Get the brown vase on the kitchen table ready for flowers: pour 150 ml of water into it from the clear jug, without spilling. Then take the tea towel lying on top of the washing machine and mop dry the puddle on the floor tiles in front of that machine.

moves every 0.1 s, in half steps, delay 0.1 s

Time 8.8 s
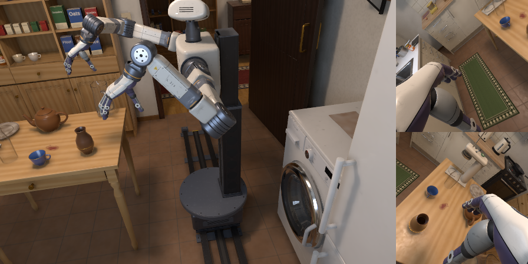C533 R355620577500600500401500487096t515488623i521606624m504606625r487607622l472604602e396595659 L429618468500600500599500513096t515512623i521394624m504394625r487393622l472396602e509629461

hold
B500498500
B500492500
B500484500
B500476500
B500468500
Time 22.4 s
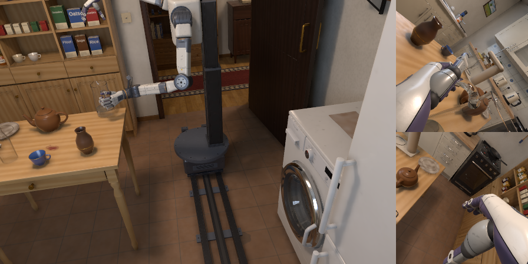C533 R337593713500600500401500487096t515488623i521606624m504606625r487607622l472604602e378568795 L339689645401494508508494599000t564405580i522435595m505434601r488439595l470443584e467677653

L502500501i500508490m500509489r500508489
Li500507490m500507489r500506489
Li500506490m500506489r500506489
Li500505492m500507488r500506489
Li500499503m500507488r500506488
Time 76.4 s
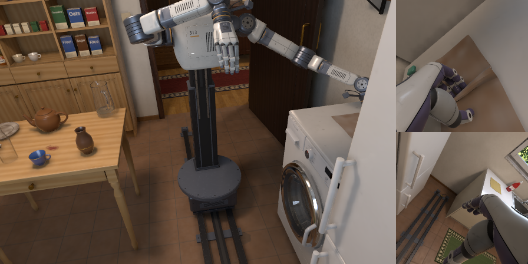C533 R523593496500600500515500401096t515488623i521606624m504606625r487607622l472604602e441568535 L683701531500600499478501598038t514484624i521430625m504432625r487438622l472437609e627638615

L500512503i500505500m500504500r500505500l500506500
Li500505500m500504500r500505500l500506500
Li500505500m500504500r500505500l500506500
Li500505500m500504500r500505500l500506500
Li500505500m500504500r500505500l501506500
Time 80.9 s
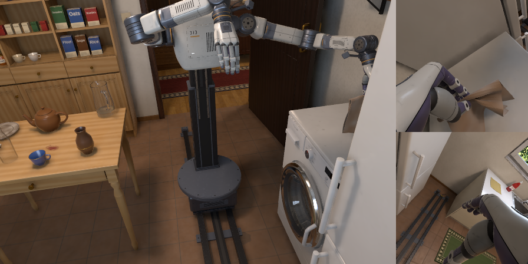C533 R524593495500600500515500401096t515488623i521606624m504606625r487607622l472604602e441568535 L667651529501600500477500597000t514469623i521453625m503454625r487454622l473451609e636618629

L385486492
L384498491
L384500491
L382502490
L381502491
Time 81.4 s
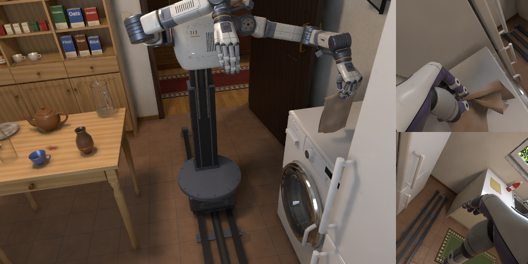C533 R524593495500600500515500401096t515488623i521606624m504606625r487607622l472604602e441568535 L640649527500600500477500597000t514469623i521453625m503454625r487454622l473451609e637616632

L381502491
L384502491
L382500490
L381502491
L383512492
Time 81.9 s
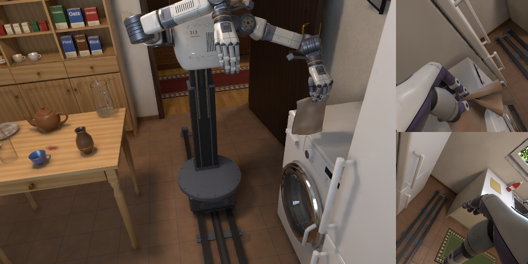C533 R524593496500600500515500401096t515488623i521606624m504606625r487607622l472604602e441568535 L611649525500600500477500597000t514469623i521453625m503454625r487454622l473451609e634625624

L387526493
L393546495502502501500
L404564497
L420584502
L435598505499502502500
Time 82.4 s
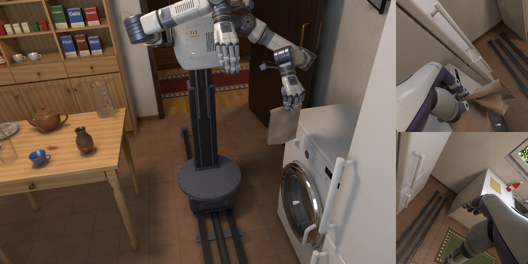C533 R524593495500600500515500401096t515488623i521606624m504606625r487607622l472604602e441568535 L582662523500600501478499598000t514469623i521453625m503454625r487454622l473451609e624641611

L448606507499504502500
L455610507500504500500
L460610508
L461610507500502500500
L461612507
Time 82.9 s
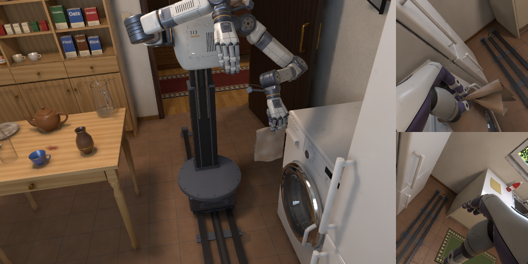C533 R524593496500600500515500401096t515488623i521606624m504606625r487607622l472604602e441568535 L572687525500600501480499598000t515469623i521453625m503454625r487454622l473451609e617651614

L460610508500502500500e465540514
L460610511e465538514
L462610512499502502500e463536518
L466612517e460536521
L469612522498502499500
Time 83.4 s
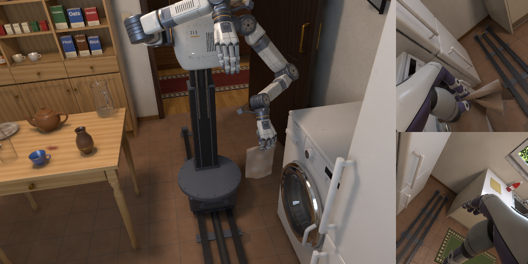C533 R524593495500600500515500401096t515488623i521606624m504606625r487607622l472604602e441568535 L561718528499600501482499598000t515469623i521453625m503454625r487454622l473451609e606663619

L475610529498502499500
L477608535
L481610543
L483608547500500500500e465524529
L488608548e464522526
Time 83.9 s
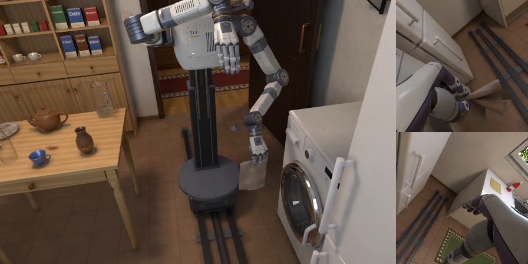C533 R524593495500600500515500401096t515488623i521606624m504606625r487607622l472604602e441568535 L555746537499600501483499599000t515469623i521453625m503454625r487454622l473451609e596670626

L488606548e460524525
L488602548e455524525
L489596546e452522520
L490576537e459516513
L493554527
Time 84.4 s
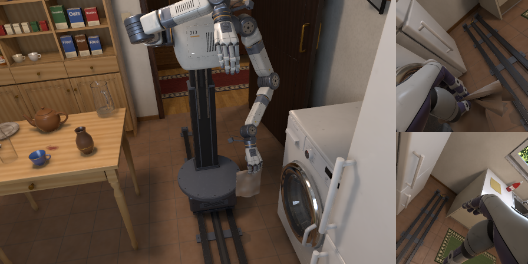C533 R524593495500600500515500401096t515488623i521606624m504606625r487607622l472604602e441568535 L553768547499600501483499599000t515469623i521453625m503454625r487454622l473451609e588675630

L498528513
L499510504
hold
L500500500
hold
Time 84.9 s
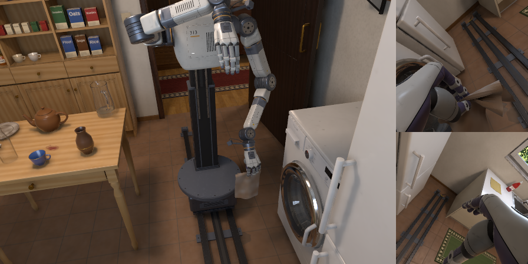C533 R524593495500600500515500401096t515488623i521606624m504606625r487607622l472604602e441568535 L552774550500600501483499599000t515469623i521453625m503454625r487454622l473451609e583677631

hold
hold
hold
hold
hold
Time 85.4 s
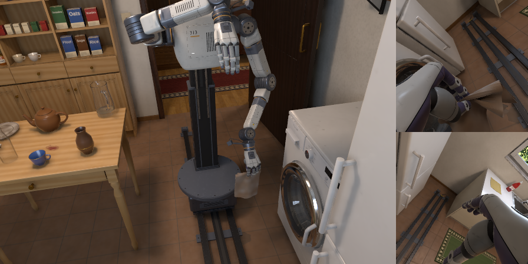C533 R524593495500600500515500401096t515488623i521606624m504606625r487607622l472604602e441568535 L552774550500600501483499599000t515469623i521453625m503454625r487454622l473451609e583677631

hold
hold
hold
hold
hold
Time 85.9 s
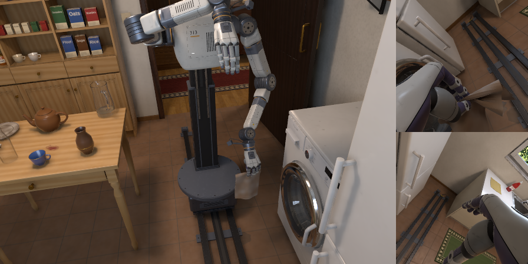C533 R524593495500600500515500401096t515488623i521606624m504606625r487607622l472604602e441568535 L552774550500600501483499599000t515469623i521453625m503454625r487454622l473451609e583677631

hold
hold
R500502500 L500502500
R500508500e500508500 L500508500e502508501
R500518500e500518500 L500518500e502518501
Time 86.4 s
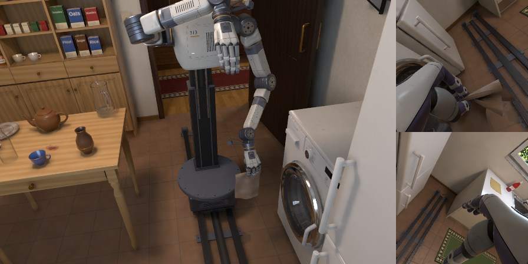C533 R524593495500600500515500401096t515488623i521606624m504606625r487607622l472604602e441568535 L552774550500600501483499599000t515469623i521453625m503454625r487454622l473451609e583677631

R500528500e500530500 L500528500e502530501
R500538500e500538500 L500536500e502538501
R500548500e500546500 L500546500e498544499
R500556500e498550499 L500556500e492548497
R500552500e498548499 L498554499e492546497
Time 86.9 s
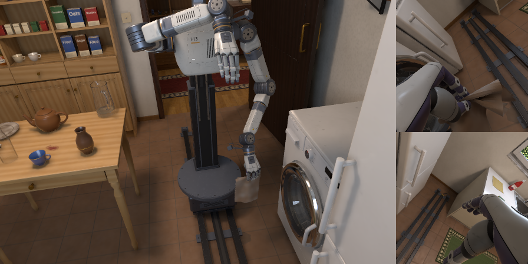C533 R524604496500600500515500401096t515488623i521606624m504606625r487607622l472604602e441578535 L552785550500600501483499599000t515469623i521453625m503454625r487454622l473451609e583687631

R500548500e500546500 L498548499e497546498
R500542500e500544500 L500542500e502544501
R500544500e500544500 L500542500e502544501
R500544500e500544500 L500544500e500544500
R500544500e500544500 L500544500e500544500
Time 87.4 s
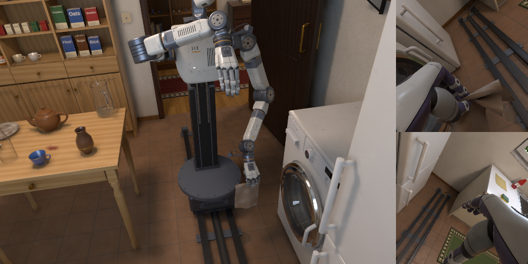C533 R524614495500600500515500401096t515488623i521606624m504606625r487607622l472604602e441588535 L552795550500600501483499599000t515469623i521453625m503454625r487454622l473451609e582696631

R500544500e500544500 L500544500e500544500
R500542500e500544500 L500542500e502544501
R500546500e500546500 L500546500e500546500
R500546500e500546500 L500546500e500546500
R500544500e500544500 L500544500e502546501
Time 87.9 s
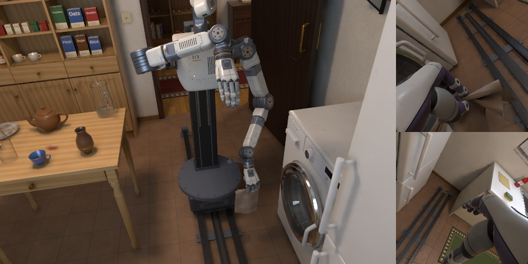C533 R524626495500600500515500401096t515488623i521606624m504606625r487607622l472604602e441599535 L552807550500600501483499599000t515469623i521453625m503454625r487454622l473451609e582707631

R500544500e500544500 L500544500e502546501
R500544500e500546500 L502544501e502546501
R500548500e500546500 L500548500e500546500
R500548500e500548500 L500548500e498546499
R500544500e500546500 L500544500e500544500
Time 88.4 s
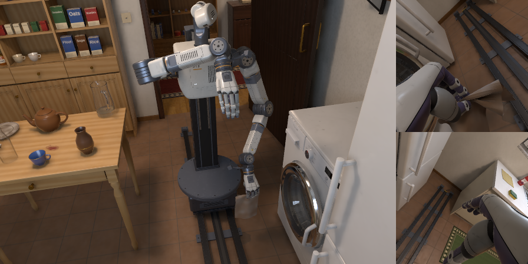C533 R524637495500600500515500401096t515488623i521606624m504606625r487607622l472604602e441610535 L552818550500600501483499599000t515469623i521453625m503454625r487454622l473451609e582719631

R500540500e500542500 L500540500e502542501
R500542500e500542500 L500540500e502542501
R500544500e500542500 L500544500e500544500
R500542500e500542500 L500542500e502544501
R500532500e502538501 L500534500e508542503
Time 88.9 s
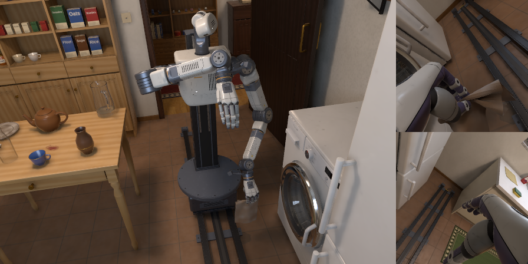C533 R524649495500600500515500401096t515488623i521606624m504606625r487607622l472604602e441624535 L552830550500600501483499599000t515469623i521453625m503454625r487454622l473451609e582732631

R500522500e503530502 L500522500e509532504
R500512500 L500512500e506518502
hold
hold
R500502500
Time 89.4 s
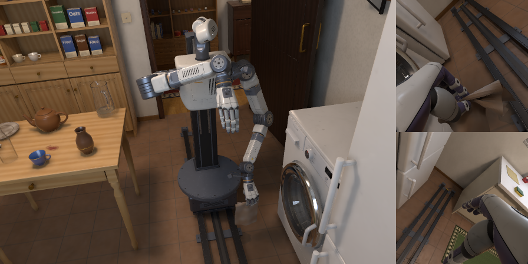C533 R524652495500600500515500401096t515488623i521606624m504606625r487607622l472604602e441628535 L552833550500600501483499599000t515469623i521453625m503454625r487454622l473451609e584737632

hold
R500504500 L500504500
R500512500e500510500 L500512500e498510499
R500522500e500522500 L500522500e500522500
R500534500e500534500 L500532500e502534501
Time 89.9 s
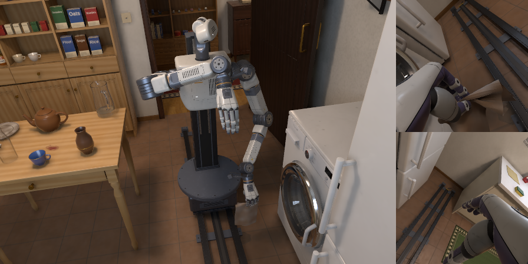C533 R524654495500600500515500401096t515488623i521606624m504606625r487607622l472604602e441628535 L552835550500600501483499599000t515469623i521453625m503454625r487454622l473451609e583737631

R500542500e500542500 L500540500e502542501
R500550500e498548499 L500550500e498546499
R500556500e498552499 L500558500e492548497
R500554500e498550499 L500556500e492548497
R500548500e498546499 L498548499e497546500
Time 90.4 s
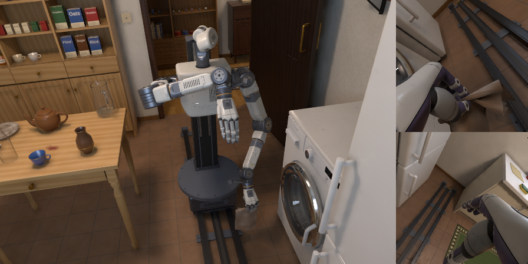C533 R524667495500600500515500401096t515488623i521606624m504606625r487607622l472604602e441642535 L552848550500600501483499599000t515469623i521453625m503454625r487454622l473451609e582750631

R500544500e500544500 L500544500e500544500
R500544500e500544500 L500544500e500544500
R500544500e500544500 L500542500e502544501
R500546500e500546500 L500544500e500544500
R500544500e500544500 L500544500e502544501
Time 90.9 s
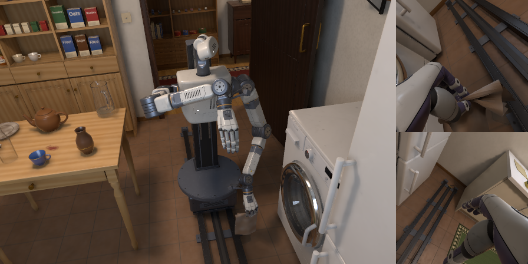C533 R524677495500600500515500401096t515488623i521606624m504606625r487607622l472604602e441650535 L552858550500600501483499599000t515469623i521453625m503454625r487454622l473451609e582759631

R500544500e500544500 L500546500e500546500
R500546500e500546500 L500546500e500546500
R500544500e500544500 L500544500e502544501
R500544500e500544500 L500544500e500544500
R500544500e500544500 L500544500e500544500
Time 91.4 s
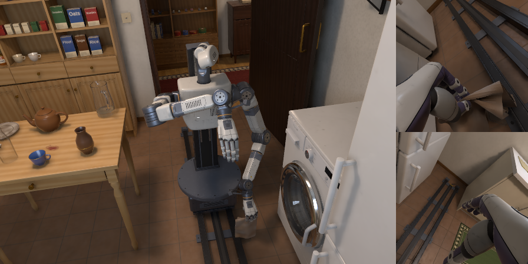C533 R524689495500600500515500401096t515488623i521606624m504606625r487607622l472604602e441662535 L552870550500600501483499599000t515469623i521453625m503454625r487454622l473451609e582770631

R500546500e500546500 L500544500e500544500
R500544500e500544500 L500544500e500544500
R499542502e500544500 L500542500e502544501
R499544502e500544500 L500544500e500544500
R500544500e500544500 L500544500e500544500
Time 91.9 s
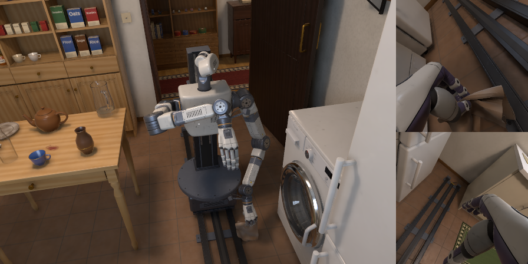C533 R524700496500600500515500401096t515488623i521606624m504606625r487607622l472604602e441673535 L552881550500600501483499599000t515469623i521453625m503454625r487454622l473451609e582782631

R501544498e500544500 L500544500e500544500
R500542500e502544501 L500542500e502544501
R500538500e502542501 L500540500e506544502
R500530500e503536502 L500530500e509540504
R502520501e502524501 L500518500e506526502
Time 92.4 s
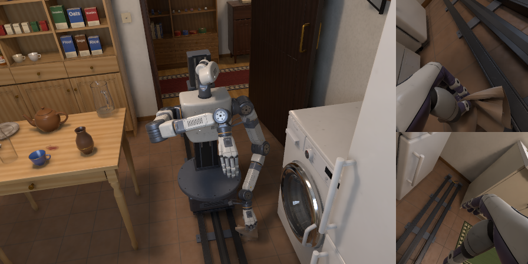C533 R524711495500600500515500401096t515488623i521606624m504606625r487607622l472604602e441686535 L552892550500600501483499599000t515469623i521453625m503454625r487454622l473451609e583795631

L500508500
R500502500
hold
hold
hold
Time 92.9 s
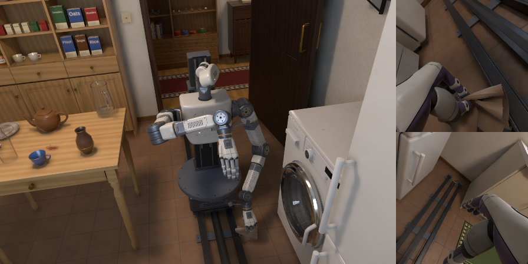C533 R524712495500600500515500401096t515488623i521606624m504606625r487607622l472604602e441687535 L552893550500600501483499599000t515469623i521453625m503454625r487454622l473451609e583796631

hold
L497518505
L494534508
L493548510
L495550511498500499500
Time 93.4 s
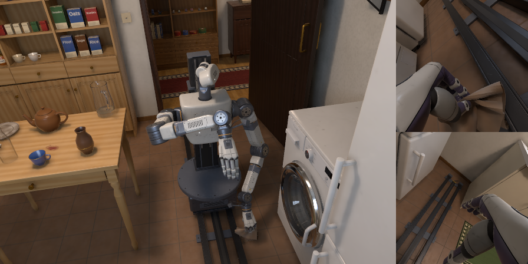C533 R524712495500600500515500401096t515488623i521606624m504606625r487607622l472604602e441687535 L551898551500600501483499599000t515469623i521453625m503454625r487454622l473451609e579797631

L493546510
L493536510
L497520505500502500500
hold
hold
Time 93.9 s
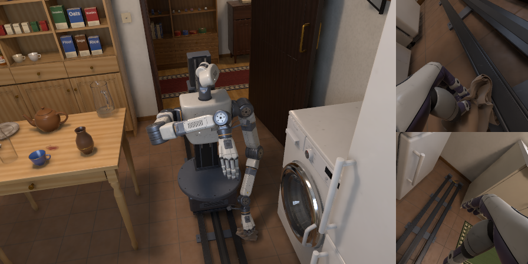C533 R524712495500600500515500401096t515488623i521606624m504606625r487607622l472604602e441687535 L550906553500600500484500599000t515469623i521453625m503454625r487454622l473451609e573799629

hold
L500502500
L500506500
L501510498
L501512498
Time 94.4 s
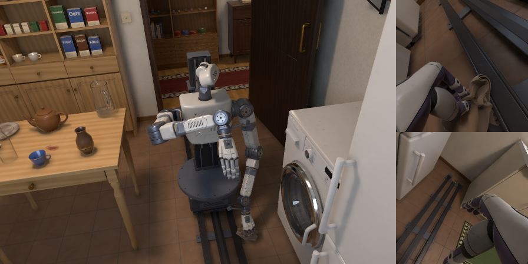C533 R524712495500600500515500401096t515488623i521606624m504606625r487607622l472604602e441687535 L550907552500600500484500599000t515469623i521453625m503454625r487454622l473451609e572799628

L500512500
L498512499500498500500
L500512500
L500512500
L502512501
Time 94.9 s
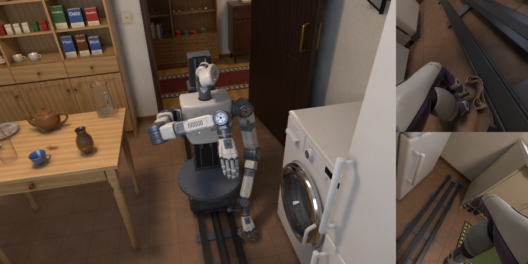C533 R524712495500600500515500401096t515488623i521606624m504606625r487607622l472604602e441687535 L550910552500600500483500599000t515469623i521453625m503454625r487454622l473451609e568800627

L498512499
L500512500
L500512500
L500500500
hold
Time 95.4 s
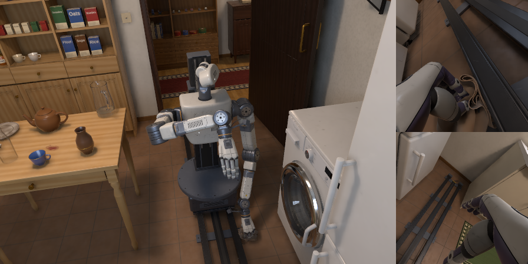C533 R524712496500600500515500401096t515488623i521606624m504606625r487607622l472604602e441687535 L550912552500600500483500599000t515469623i521453625m503454625r487454622l473451609e566800625

hold
hold
hold
hold
hold
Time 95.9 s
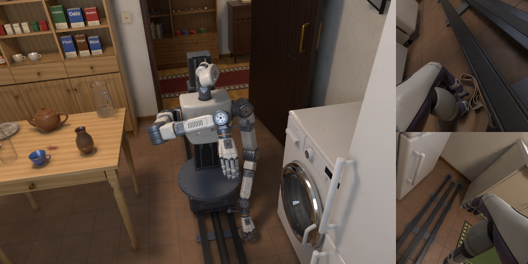C533 R524712495500600500515500401096t515488623i521606624m504606625r487607622l472604602e441687535 L550911552500600500483500599000t515469623i521453625m503454625r487454622l473451609e567800625

L497502490
L490504476
L485502462
L483502458
L501502464
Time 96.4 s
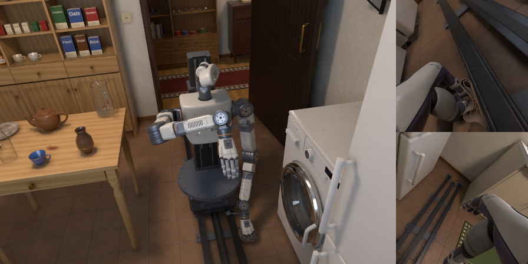C533 R524712495500600500515500401096t515488623i521606624m504606625r487607622l472604602e441687535 L548912547500600500483500599000t515469623i521453625m503454625r487454622l473451609e564800621

L523502475
L543502489
L549502503
L536502526
L515502545
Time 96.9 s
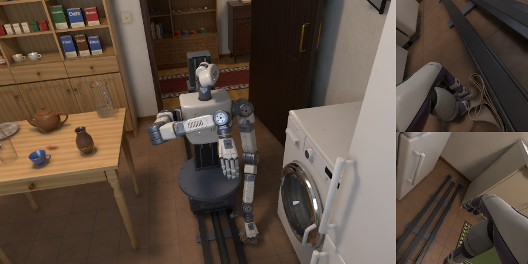C533 R524712495500600500515500401096t515488623i521606624m504606625r487607622l472604602e441687535 L555912544500600500483500599000t515469623i521453625m503454625r487454622l473451609e565799616

L499504556
L493504559
L491504560
L491506560
L482504553
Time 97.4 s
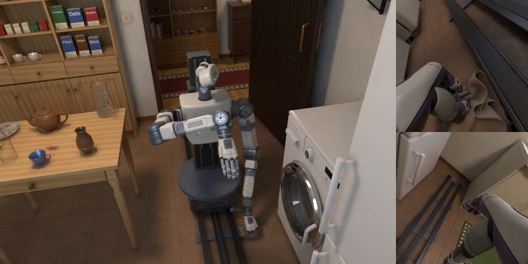C533 R524712495500600500515500401096t515488623i521606624m504606625r487607622l472604602e441687535 L555912557500600500483500599000t515469623i521453625m503454625r487454622l473451609e568800628

L470504542
L455506525500500500500
L448504504
L455504487
L470504473
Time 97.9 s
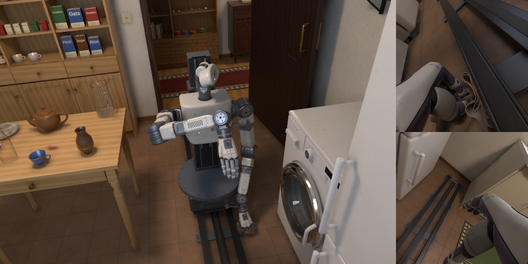C533 R524712496500600500515500401096t515488623i521606624m504606625r487607622l472604602e441687535 L546913562501600500483500599000t515469623i521453625m503454625r487454622l473451609e563801634

L486502465
L493500461
L497500459
L499500460
L501500461
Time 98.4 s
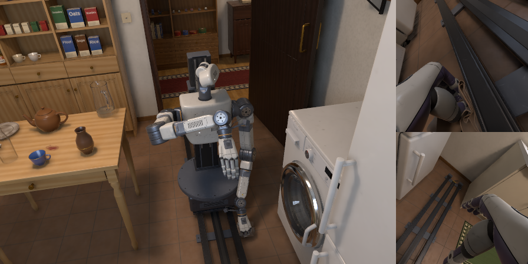C533 R524712495500600500515500401096t515488623i521606624m504606625r487607622l472604602e441687535 L545913554500600500483500599000t515469624i521453624m503454625r487454622l473451609e561801626

L502500460
L502500460
L502500460
L502500460
L502500462
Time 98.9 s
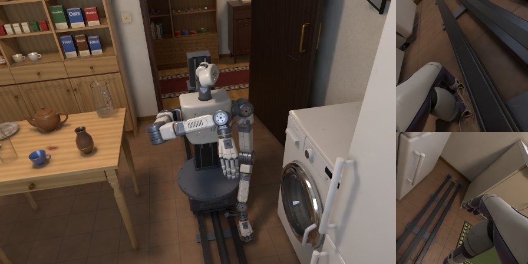C533 R524712496500600500515500401096t515488623i521606624m504606625r487607622l472604602e441687535 L546913545500600500483500599000t515469624i521453624m503454625r487454622l473451609e559800618

hold
L498500499
L494500518
L493500530
L493502537
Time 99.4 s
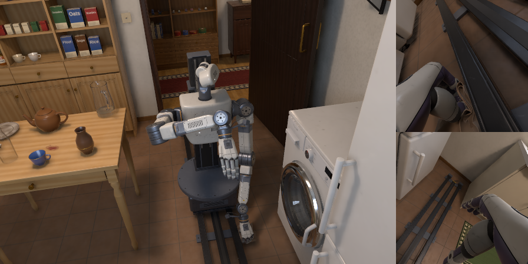C533 R524712495500600500515500401096t515488623i521606624m504606625r487607622l472604602e441687535 L546913545500600500483500599000t515469623i521453625m503454625r487454622l473451609e558800617

L492502539
L492502539
L494504540
L494504540
L494504540
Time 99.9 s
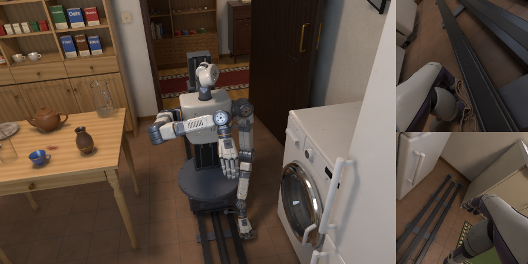C533 R524712495500600500515500401096t515488623i521606624m504606625r487607622l472604602e441687535 L545913553500600499483501599000t515469623i521453625m503454625r487454622l473451609e560801626

L493504541
L494506540
L501506533
L514504522
L523504502
